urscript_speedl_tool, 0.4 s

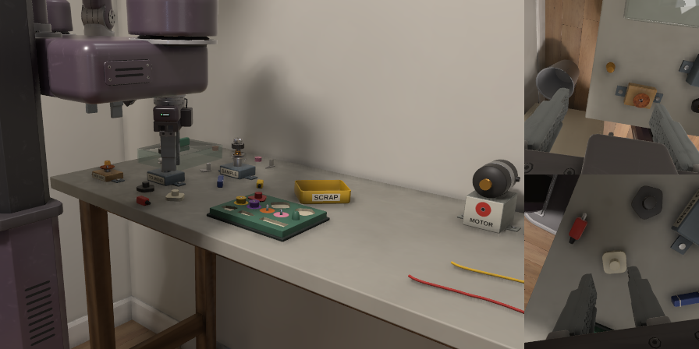R -185 274 1064, 1 100 0, 0 0 100, 37. L -390 204 1297, 0 100 -1, 78 -1 -63, 94. Base. Camera 356, 1 27 96, 100 -2 0

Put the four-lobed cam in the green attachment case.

speedl(in_tool([0.007, 0.001, 0.005, -0.01, 0.00, 0.00]), a=5) # right
rq_move(155) # right
speedl(in_tool([0.000, 0.000, 0.000, 0.00, 0.00, 0.00]), a=5) # left
rq_move(0) # left
set_base([0.000, 0.000, 0.000])
